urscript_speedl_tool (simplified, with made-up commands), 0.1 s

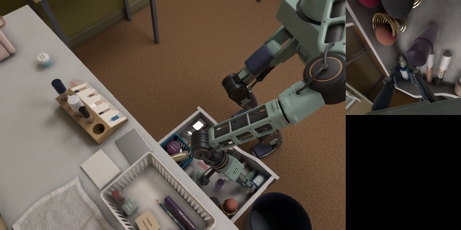R 232 878 223, 60 77 -21, -54 58 61, 24. Base. Camera 921, -2 86 50, 100 3 0

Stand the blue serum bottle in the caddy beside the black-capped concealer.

speedl(in_tool([0.004, 0.006, 0.016, 0.00, 0.00, 0.00]), a=5)
rq_move(212)
set_base([0.000, 0.000, 0.00])
